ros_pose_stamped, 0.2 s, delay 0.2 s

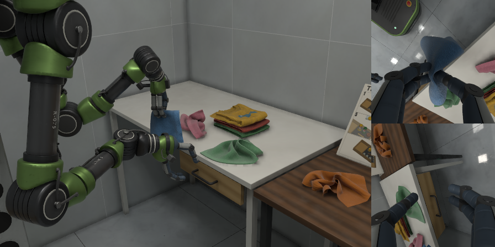R 446 -181 873, 61 -20 -77, -75 18 -64, 53, tips 0 -35 145, 12 35 146, -12 35 147. L 518 64 976, 3 -5 -100, 82 58 0, 2, tips 0 9 142, 12 -10 144, -12 -9 144. Base. Camera -183 -1054 1479, 54 75 -38, 80 -60 -5
right_pose: {position: {x: 0.4457, y: -0.1808, z: 0.8732}, orientation: {x: -0.577, y: 0.744, z: -0.280, w: 0.191}}
right_gripper: {position: 0.0530}
right_thumb: {thumb_x: 0.0000, thumb_y: -0.0354, thumb_z: 0.1454}
right_index: {index_x: 0.0115, index_y: 0.0347, index_z: 0.1462}
right_middle: {middle_x: -0.0115, middle_y: 0.0348, middle_z: 0.1465}
left_pose: {position: {x: 0.5180, y: 0.0637, z: 0.9756}, orientation: {x: 0.459, y: 0.888, z: -0.014, w: 0.023}}
left_gripper: {position: 0.0021}
left_thumb: {thumb_x: 0.0000, thumb_y: 0.0095, thumb_z: 0.1417}
left_index: {index_x: 0.0115, index_y: -0.0104, index_z: 0.1445}
left_middle: {middle_x: -0.0115, middle_y: -0.0090, middle_z: 0.1438}
base: {forward: 0.0000, left: 0.0000, turn_left: 0.000}

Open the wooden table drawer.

right_pose: {position: {x: 0.4574, y: -0.1328, z: 0.8271}, orientation: {x: -0.579, y: 0.715, z: -0.305, w: 0.245}}
right_gripper: {position: 0.0451}
right_thumb: {thumb_x: 0.0000, thumb_y: -0.0305, thumb_z: 0.1455}
right_index: {index_x: 0.0115, index_y: 0.0311, index_z: 0.1461}
right_middle: {middle_x: -0.0115, middle_y: 0.0313, middle_z: 0.1465}
left_pose: {position: {x: 0.5120, y: 0.1019, z: 0.9720}, orientation: {x: 0.455, y: 0.890, z: -0.014, w: 0.023}}
left_gripper: {position: 0.0000}
left_thumb: {thumb_x: 0.0000, thumb_y: -0.0055, thumb_z: 0.1338}
left_index: {index_x: 0.0115, index_y: 0.0034, index_z: 0.1385}
left_middle: {middle_x: -0.0115, middle_y: 0.0025, middle_z: 0.1387}
